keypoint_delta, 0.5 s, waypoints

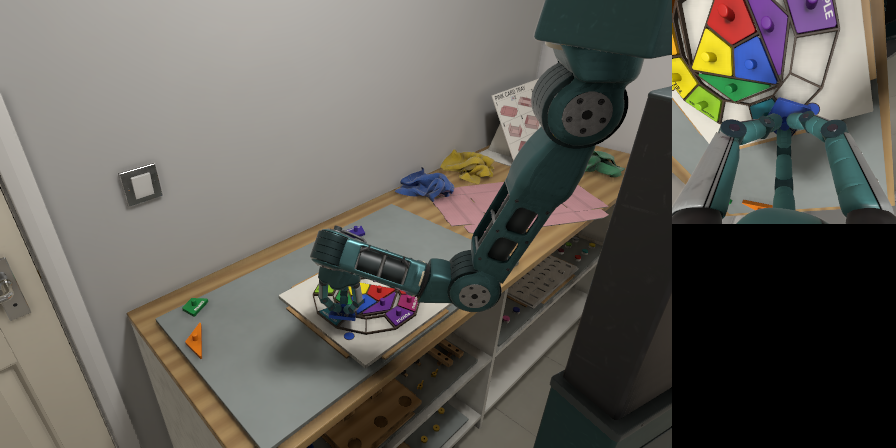R -9 698 823, 2 99 14, -19 14 -97, 7, tips 0 -12 152, 11 6 152, -9 5 152. Base. Camera 785, -2 51 86, 100 4 0

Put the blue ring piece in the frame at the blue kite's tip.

R521518501507501489505498504t500512494i485491491m516491490 B500500500
